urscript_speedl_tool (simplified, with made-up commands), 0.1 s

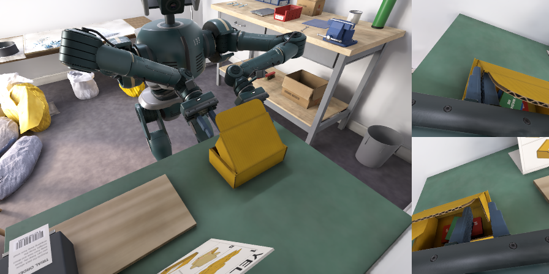R 22 438 516, 50 43 -75, -85 9 -52, 27. L 203 459 588, 51 42 -75, -80 -6 -59, 2. Base. Camera 580, -1 67 74, 100 1 0

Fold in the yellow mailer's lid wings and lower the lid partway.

right: speedl(in_tool([0.064, 0.092, -0.091, -0.21, -0.61, 1.03]), a=5)
right: rq_move(138)
left: speedl(in_tool([0.000, 0.000, 0.000, 0.00, 0.00, 0.00]), a=5)
left: rq_move(255)
set_base([0.000, 0.000, 0.00])
